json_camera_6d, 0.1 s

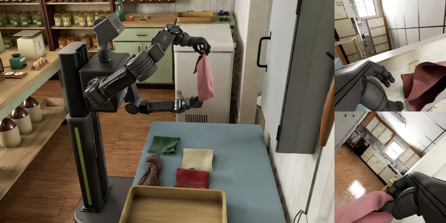R 177 -272 1532, 49 73 47, 86 -50 -11, 0, tips 14 36 102, 20 48 104, 5 47 104, -9 36 47, -18 35 43. L 165 -73 1735, -1 -8 -100, -99 14 -1, 37, tips 13 -15 105, 20 -64 105, 5 -64 105, -8 -34 56, -18 -33 50. Base. Camera 1675, -3 -88 -47
{"right": {"position": [0.177, -0.272, 1.532], "rotation": [-0.153, -0.462, 0.874, 0.859, -0.500, -0.114], "gripper": 0.000, "thumb": [0.014, 0.036, 0.102], "index": [0.020, 0.048, 0.104], "middle": [0.005, 0.047, 0.104], "ring": [-0.009, 0.036, 0.047], "little": [-0.018, 0.035, 0.043]}, "left": {"position": [0.165, -0.073, 1.735], "rotation": [-0.142, -0.987, 0.081, -0.990, 0.142, -0.006], "gripper": 0.037, "thumb": [0.013, -0.015, 0.105], "index": [0.020, -0.064, 0.105], "middle": [0.005, -0.064, 0.105], "ring": [-0.008, -0.034, 0.056], "little": [-0.018, -0.033, 0.050]}, "base": [0.000, 0.000, 0.000]}

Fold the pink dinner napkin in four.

{"right": {"position": [0.177, -0.272, 1.532], "rotation": [-0.153, -0.462, 0.874, 0.859, -0.500, -0.114], "gripper": 0.001, "thumb": [0.014, 0.038, 0.101], "index": [0.019, 0.047, 0.104], "middle": [0.005, 0.046, 0.103], "ring": [-0.009, 0.035, 0.047], "little": [-0.018, 0.035, 0.043]}, "left": {"position": [0.165, -0.071, 1.728], "rotation": [-0.090, -0.984, 0.156, -0.995, 0.083, -0.052], "gripper": 0.037, "thumb": [0.013, -0.014, 0.105], "index": [0.020, -0.064, 0.105], "middle": [0.005, -0.064, 0.106], "ring": [-0.008, -0.034, 0.056], "little": [-0.017, -0.033, 0.050]}, "base": [0.000, 0.000, 0.000]}
